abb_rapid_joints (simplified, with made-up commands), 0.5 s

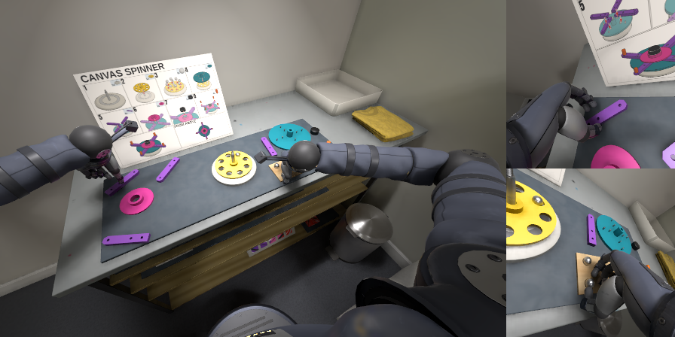R joints 63 61 -78 124 36 -84 86, 496 -265 860, 0 0 -100, 93 -36 0, 11, tips 17 28 106, 17 66 108, 6 43 74, -10 40 66, -22 39 60. L joints 85 41 -92 91 49 -87 95, 633 266 901, 0 0 -100, -74 -68 0, 32, tips 15 -23 125, 24 -70 126, 6 -70 125, -10 -40 66, -21 -39 59. Torso joints 652. Base. Camera 125 -25 1362, 64 -22 -74, -32 -95 0
T_ROB_R: MoveAbsJ [62.9,61.1,-78.0,123.9,35.6,-83.6,85.8], v10, fine, tool0;
T_ROB_R: g_MoveTo 11.5;
T_ROB_R: Set_thumb [17.5,28.2,106.4];
T_ROB_R: Set_index [17.3,66.1,107.7];
T_ROB_R: Set_middle [6.3,43.2,74.2];
T_ROB_R: Set_ring [-9.6,40.3,66.0];
T_ROB_R: Set_little [-21.6,39.2,59.6];
T_ROB_L: MoveAbsJ [84.9,41.2,-92.5,90.5,49.0,-86.6,95.1], v10, fine, tool0;
T_ROB_L: g_MoveTo 32.0;
T_ROB_L: Set_thumb [14.7,-23.1,125.0];
T_ROB_L: Set_index [24.1,-70.5,126.0];
T_ROB_L: Set_middle [6.0,-69.9,125.5];
T_ROB_L: Set_ring [-9.6,-39.9,66.1];
T_ROB_L: Set_little [-21.2,-39.0,59.3];
Set_torso [651.5];
Set_base [0.0,0.0,0.0];

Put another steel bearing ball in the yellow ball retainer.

T_ROB_R: g_MoveTo 4.2;
T_ROB_R: Set_thumb [17.4,30.2,106.5];
T_ROB_R: Set_index [18.5,59.8,107.7];
T_ROB_R: Set_middle [6.2,43.3,74.3];
T_ROB_R: Set_ring [-9.7,40.3,66.1];
T_ROB_R: Set_little [-21.5,39.2,59.7];
T_ROB_L: g_MoveTo 32.2;
T_ROB_L: Set_thumb [14.5,-22.4,125.0];
T_ROB_L: Set_index [24.1,-70.4,126.0];
T_ROB_L: Set_middle [6.0,-70.4,125.5];
T_ROB_L: Set_ring [-9.6,-39.9,66.3];
T_ROB_L: Set_little [-20.8,-39.4,58.9];
Set_base [-0.1,0.0,0.0];
